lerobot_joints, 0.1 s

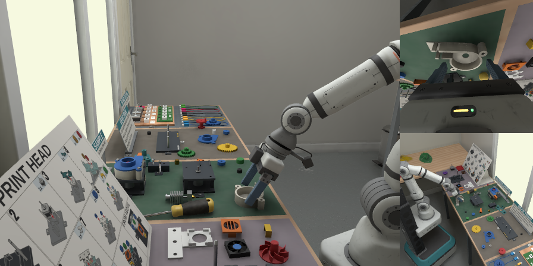R joints 37 -16 142 9 27 -16, 346 -199 832, 41 -23 -88, 47 88 -1, 95. Torso joints 252. Camera 813 446 1244, -43 -85 -31, -90 44 1
{"j1.pos": 37.4, "j2.pos": -16.5, "j3.pos": 142.4, "j4.pos": 8.9, "j5.pos": 26.6, "j6.pos": -16.2, "grip.pos": 86, "t1.pos": 252.0}

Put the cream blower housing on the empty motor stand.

{"j1.pos": 37.4, "j2.pos": -15.5, "j3.pos": 143.6, "j4.pos": 9.6, "j5.pos": 24.4, "j6.pos": -16.9, "grip.pos": 86, "t1.pos": 252.0}
